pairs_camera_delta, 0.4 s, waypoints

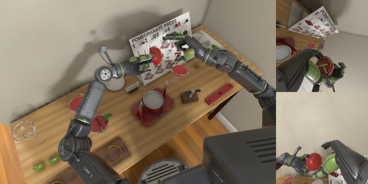R 130 -166 703, -91 23 34, -28 -95 -10, 96, tips 15 -9 124, 24 103 125, 7 103 125, -10 40 66, -21 39 59. L 62 -151 730, 93 -29 -24, -21 12 -97, 70, tips 15 -7 124, 24 -91 126, 6 -92 125, -10 -43 56, -22 -41 51. Base. Camera 915, -2 -50 -87

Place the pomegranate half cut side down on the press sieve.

R: position x=-30 y=+9 z=+15 rotation rx=+0.5 ry=+0.1 rz=+1.1 grip=-1 thumb thumb_x=+0 thumb_y=+0 thumb_z=+1 index index_x=+0 index_y=+0 index_z=+0 middle middle_x=+0 middle_y=+0 middle_z=+0 ring ring_x=+0 ring_y=+0 ring_z=-1 little little_x=+0 little_y=+0 little_z=+0 | L: position x=-1 y=+1 z=+0 grip=-15 thumb thumb_x=+3 thumb_y=-14 thumb_z=+0 index index_x=+0 index_y=+8 index_z=+0 middle middle_x=+0 middle_y=+6 middle_z=+0 ring ring_x=+0 ring_y=+0 ring_z=+0 little little_x=+0 little_y=+0 little_z=+0 | base forward=+0 left=+0 turn_left=+0.0
